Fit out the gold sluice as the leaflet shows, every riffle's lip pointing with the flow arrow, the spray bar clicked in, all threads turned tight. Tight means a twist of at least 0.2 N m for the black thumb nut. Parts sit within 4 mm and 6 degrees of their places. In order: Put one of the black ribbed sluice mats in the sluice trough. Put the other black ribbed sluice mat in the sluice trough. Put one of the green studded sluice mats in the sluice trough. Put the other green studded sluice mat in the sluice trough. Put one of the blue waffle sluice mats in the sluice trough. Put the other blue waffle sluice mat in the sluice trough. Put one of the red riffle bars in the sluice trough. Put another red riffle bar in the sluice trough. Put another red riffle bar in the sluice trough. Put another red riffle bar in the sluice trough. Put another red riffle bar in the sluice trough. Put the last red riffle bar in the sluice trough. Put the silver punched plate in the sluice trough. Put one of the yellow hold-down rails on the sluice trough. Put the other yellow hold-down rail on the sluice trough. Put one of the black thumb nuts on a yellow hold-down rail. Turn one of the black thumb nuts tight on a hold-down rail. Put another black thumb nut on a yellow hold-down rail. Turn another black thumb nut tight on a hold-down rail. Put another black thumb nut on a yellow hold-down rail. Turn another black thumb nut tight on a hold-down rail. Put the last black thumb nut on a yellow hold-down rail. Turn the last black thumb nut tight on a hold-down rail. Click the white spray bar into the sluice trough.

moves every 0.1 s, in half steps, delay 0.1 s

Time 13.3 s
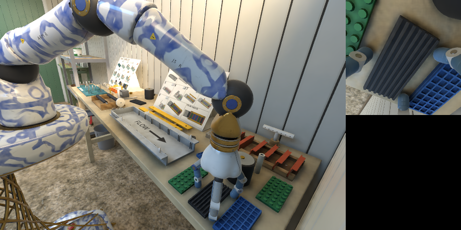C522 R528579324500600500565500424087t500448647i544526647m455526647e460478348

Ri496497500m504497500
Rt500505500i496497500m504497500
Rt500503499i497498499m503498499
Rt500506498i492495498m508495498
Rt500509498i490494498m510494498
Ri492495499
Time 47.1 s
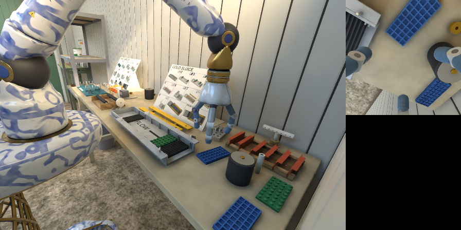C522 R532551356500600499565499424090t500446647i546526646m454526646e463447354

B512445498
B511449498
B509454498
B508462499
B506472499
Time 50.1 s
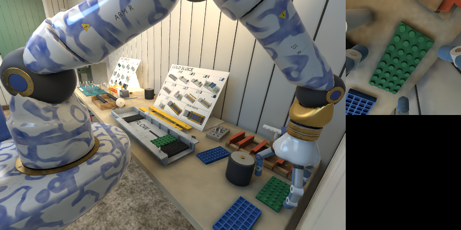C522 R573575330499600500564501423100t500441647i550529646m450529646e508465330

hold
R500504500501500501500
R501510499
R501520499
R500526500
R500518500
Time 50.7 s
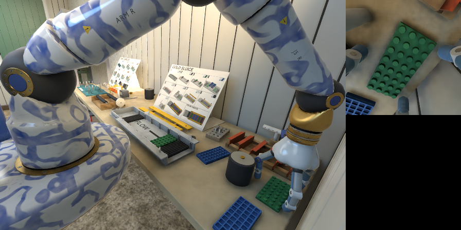C522 R573578330498600501563502423100t500441647i550529646m450529646e509466330

hold
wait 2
Rt500503500i497499500m503498500
Rt500509500i492496500m508496500
Rt500512500i489494500m511494500
Ri489494500m511494500
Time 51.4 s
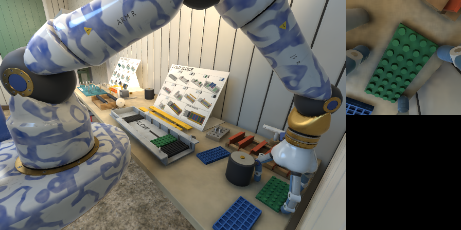C522 R573579330499600501564501423094t500445647i548528646m453527646e509467330

Rt500506500i490494500m509494500
Rt500504500i496497500m504497500
Rt500501500i496497500m504497500
Rt500503500i497498500m503498500
Rt500506499i493496499m507495499
Rt500509498i490494498m509494498
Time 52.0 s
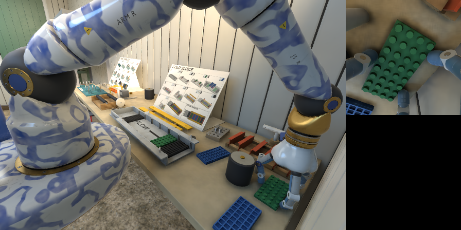C522 R573579330499600501563501423072t500454647i537522646m463522646e509467330

Ri491494498
Rt500510498m509493498
Ri494493499m507493499
hold
Rt500509499i495493499m506493499
R500496500
R500480500
R500458500m505492499
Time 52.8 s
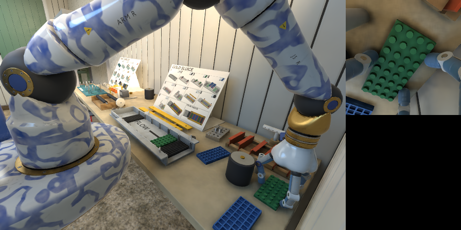C522 R573579330499600501563501423066t500455646i533520646m467521646e509467330

R500438500
R497426503i496493499m504492498
R488414511
R472410523
R442430537501500501500
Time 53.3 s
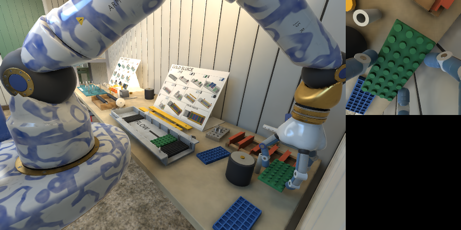C522 R572562331499600501564501423066t500454647i533520646m467520646e503458330

R410458548
R393476547503500503500i497493499m503493499e428436507
R388482544
R387486542503502503500
R386490545504500504500
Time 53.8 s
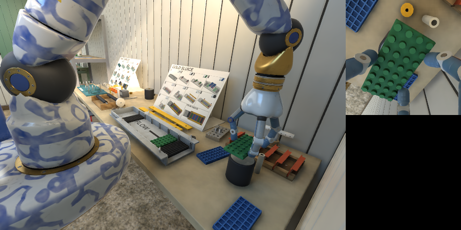C522 R549551342499600502564502423066t500454647i534519646m467520646e484441333

R391492550
R395494557503500506500
R398494567
R404496576504500504500
R412498584
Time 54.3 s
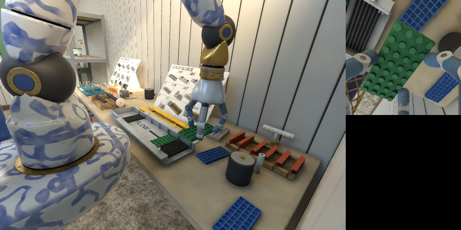C522 R520548356497600504564505423066t500454647i534519646m467520646e464431336

R420500590504500504500
R424504595
R423510596504502504500
R421516595
R423522593504500502500
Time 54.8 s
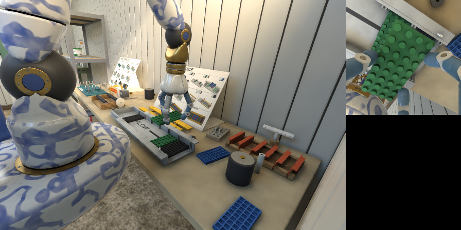C522 R498549380495600506563507423066t500454647i534519646m467520646e456429341

R424528592506500503500
R423534590
R426538591503500503500e523522555
R429540591503500503500
R433542587506500503500
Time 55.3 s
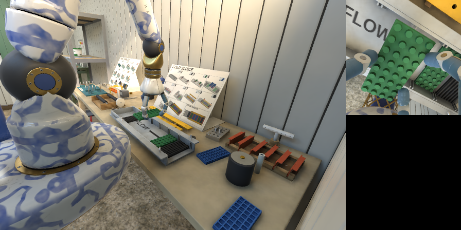C522 R477557404494600507563509423066t500454647i534519646m467520646e459432353

R438540577
R453532558
R472520537
R487508518
hold
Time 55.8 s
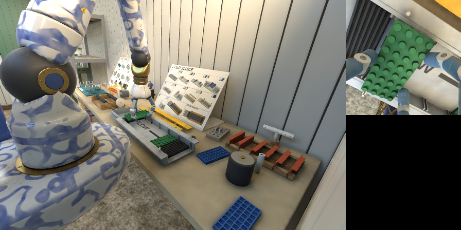C522 R464566422493599509563511423066t500454647i534519646m467520646e459439368

hold
R500500500501500501500
hold
hold
R502502493
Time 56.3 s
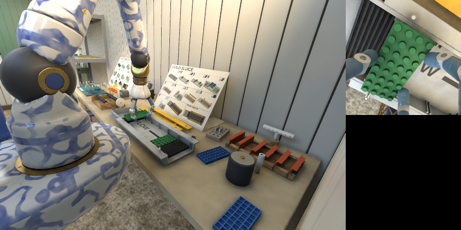C522 R463567422493599509563512423066t500454647i534519646m467520646e460439369

R505504487
R505502490
R502500496
hold
hold
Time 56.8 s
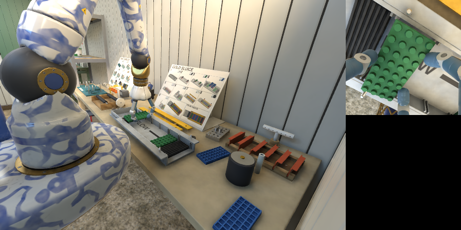C522 R464567421493599509563512423066t500454647i534519646m467520646e460439368

R499502501
hold
R500504503
R501504501
R500504500
R500504500
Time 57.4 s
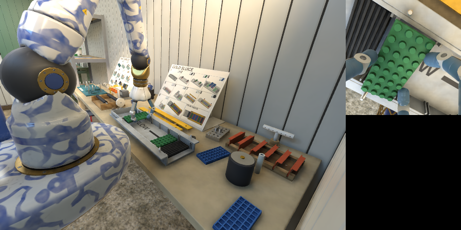C522 R464568421492599509563512423066t500454647i534519646m467520646e460440369

R500504500
R500504500
R501504499
R502504496
R502506496
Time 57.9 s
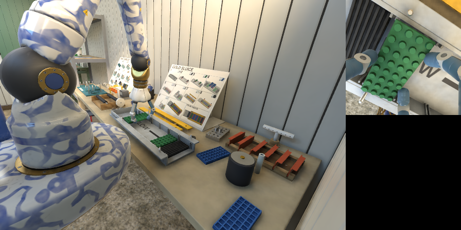C522 R464570421493599509563512423066t500454647i534519646m467520646e461440370

R501510499499500499500
R497516503489500491500
R494518505481500485500
R496516504486500488500
R500510503t500508499i498495499m503495499
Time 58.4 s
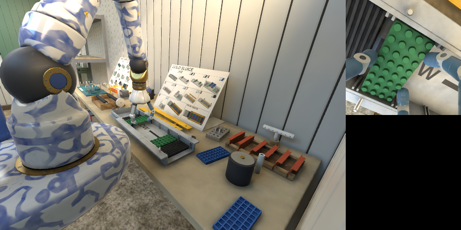C522 R463573421498600502563503422066t500454647i533519646m467519646e457443376

Rt500503500i500498500m501498500
Rt500499500i501500500m499500500
R500498500t500499500i502501500m499500500
R500496500t500498500m498500500
Rt500498500i503501500m497501500
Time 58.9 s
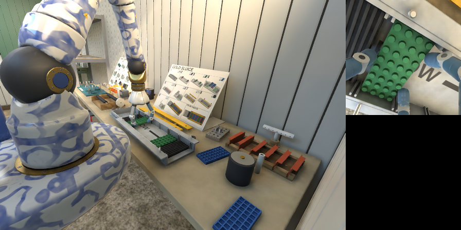C522 R464574421500600500563500422069t500452647i534520646m466520646e455444378

Rt500497500i504501500m496501500
Rt500496500i503501500m497501500
hold
R500496500t500499500
R500478500t500503500i502500500
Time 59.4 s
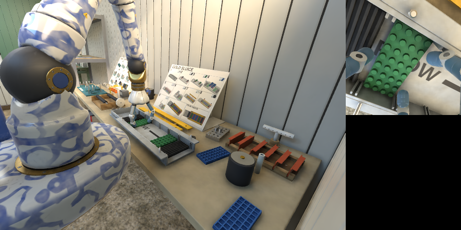C522 R463574421500600500563500422075t500448647i536521646m462521646e455443378

R503458497t500501500i506503500m495503500
R516450488500502500500t500499500i508504500m493504500
R535454476m494504500
R561470457499504499500
R584484441499506499500
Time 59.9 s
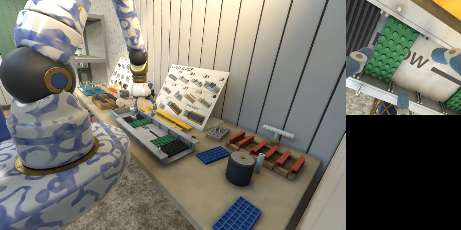C522 R467564419500600500563500422085t500448647i544525646m457525647e454438369

R594492434499506501500
R596494433499506501500
R594496434499506499500
R596498433499506499500e539502469
R596500433499506499500
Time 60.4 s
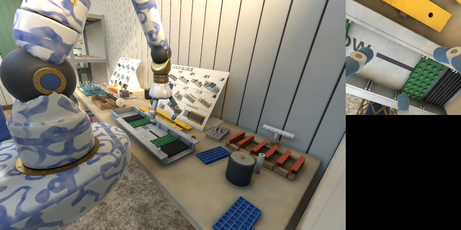C522 R491562402500600500558500419087t500448647i545525646m455526646e462436360

R595500431500508500500
R592502431500508500500
R593502433499506499500
R595506431499506499500
R592510431499506499500
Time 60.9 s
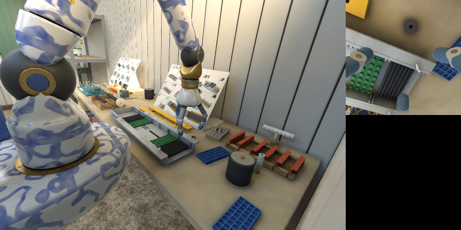C522 R517562384499600500553501415087t500448647i545525646m455526646e474438352

R587518435499506499500
R583526439500506497500
R558532457500504497500
R531532477
R512520492
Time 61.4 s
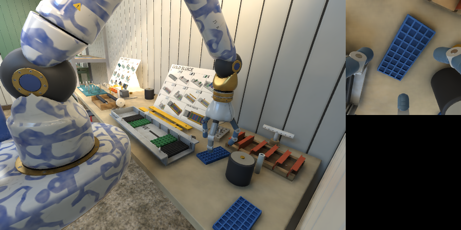C522 R539568368499600500548501413087t500448647i545525646m455526646e487445347

hold
hold
hold
R500522503500502500500e513512499
R498540504
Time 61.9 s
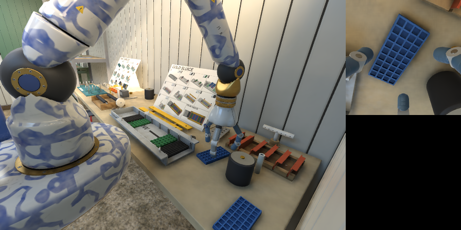C522 R540570366500600500548500412087t500448647i545525646m455526646e489447348

R498542504
R499532501500500500500
R499518499
R500506500500500500500
hold
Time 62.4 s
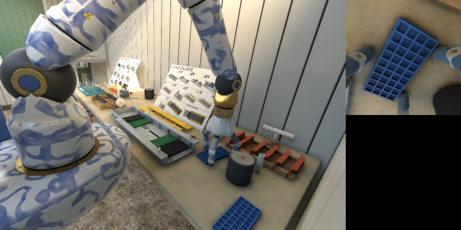C522 R540579367500600500548500412087t500448647i545525646m455526646e494452349

hold
Rt500502499i497499500m502498500
Rt500508499i492496500m507496500
Rt500504500i497499500m503498500
Rt500504500i494497500m506497500
Rt500507500i490494499m511494499
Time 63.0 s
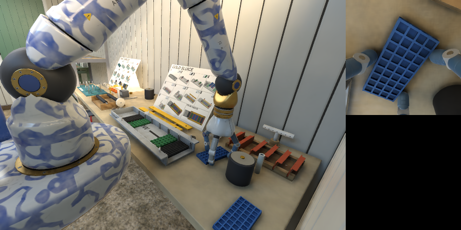C522 R540579367500600500548500412078t500453646i540523646m459524646e494452349

Rt500508499i489494499m512493499
Rt500509499i490494499m510494499
Rt500511499i493493499m507494499
Rm506494499
Rm505493499
Rt500510498i496492498
R500496500
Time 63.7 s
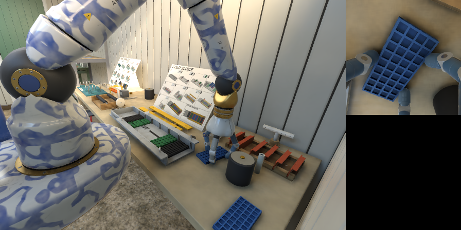C522 R540579367500600500548500412066t500456647i533521646m467521646e494452349

R500476500m504492498
R500452500
R497422500
R491404505501498501500
R458426525503494503500i497492499m503493499
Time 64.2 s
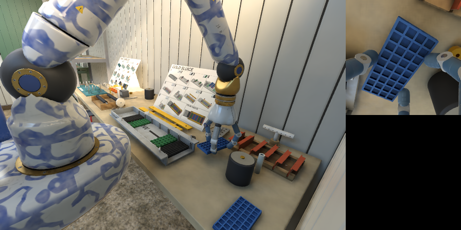C522 R540566367500600500548500412066t500455647i533520646m467520646e489447347

R423460547503494503500
R404484561504494504500
R400492563504492504500
R401496561504492504500i498492499m502492499
R400498563506492503500e464484506
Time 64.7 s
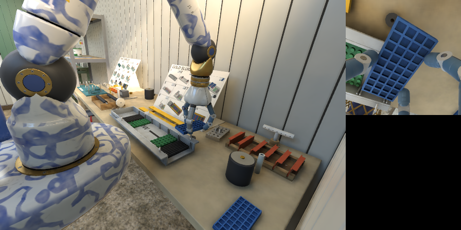C522 R518558381498600503553504416066t500455647i533520646m467520646e474437348

R400500563506492503500
R400502560505492506500
R400506560505492506500
R399510561504492504500
R403518557504494504500
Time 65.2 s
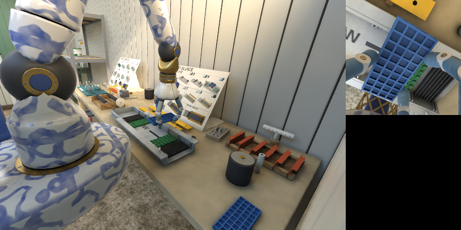C522 R490559397495600507559509420066t500454647i534519646m466520646e464434351

R412526552504494504500
R436532537
R464534523503498503500
R484522509
hold
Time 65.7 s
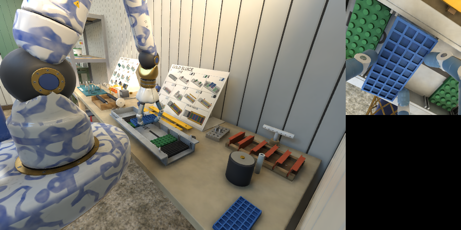C522 R473567407493599508562511422066t500454647i534519646m466520646e462436360

hold
hold
R500504500
R499508501
R499508501
